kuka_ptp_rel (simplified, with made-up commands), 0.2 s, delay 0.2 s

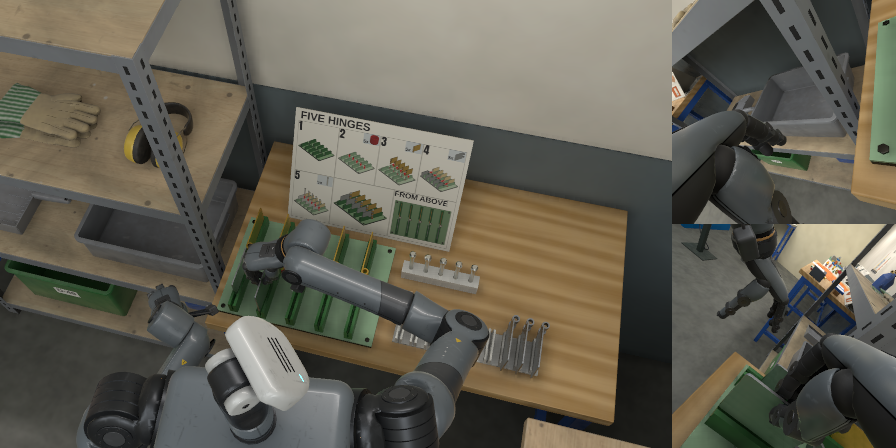R joints 45 32 -59 109 64 -58 -11, 463 103 123, -1 7 -100, 10 99 7, 0, tips 17 40 123, 24 54 125, 6 53 124, -14 42 56. L joints -26 26 -20 132 -17 -79 60, 386 294 56, 0 0 -100, -82 -57 0, 96, tips 17 13 122, 29 -106 123, 6 -107 125, -18 -107 121. Torso joints 784. Base. Camera -193 -179 1537, 50 8 -86, 11 -99 -3

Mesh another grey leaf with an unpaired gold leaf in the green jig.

R: PTP_REL {A1 -0.63, A2 -0.50, A3 -0.72, A4 -1.65, A5 -0.28, A6 1.23, A7 -1.30}
